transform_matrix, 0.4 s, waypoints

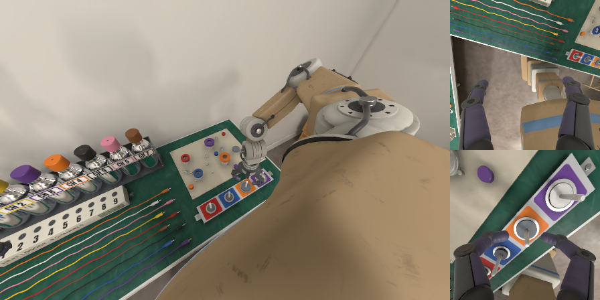R 202 -365 47, 1 -1 -100, -92 -39 0, 51, tips 0 -34 132, 0 34 133. L 294 183 448, 0 0 -100, 0 -100 0, 126, tips 0 75 146, 0 -74 147. Base. Head -49 51. Camera 67 -59 665, 41 -48 -77, -76 -65 0
right matrix: 0.387 -0.922 0.007 0.202 -0.922 -0.387 -0.011 -0.365 0.012 -0.002 -1.000 0.047; gripper: 0.051; thumb: 0.000 -0.034 0.132; index: 0.000 0.034 0.133
left matrix: 1.000 0.001 -0.002 0.294 0.001 -1.000 0.001 0.183 -0.002 -0.001 -1.000 0.448; gripper: 0.126; thumb: 0.000 0.075 0.146; index: 0.000 -0.074 0.147
base: 0.000 0.000 0.000
head: -0.861 0.883

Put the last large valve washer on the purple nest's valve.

right matrix: 0.432 -0.902 0.018 0.261 -0.901 -0.432 -0.040 -0.416 0.044 0.001 -0.999 0.071; index: 0.000 0.033 0.133
left matrix: 1.000 0.001 -0.001 0.294 0.001 -1.000 -0.001 0.183 -0.001 0.001 -1.000 0.448
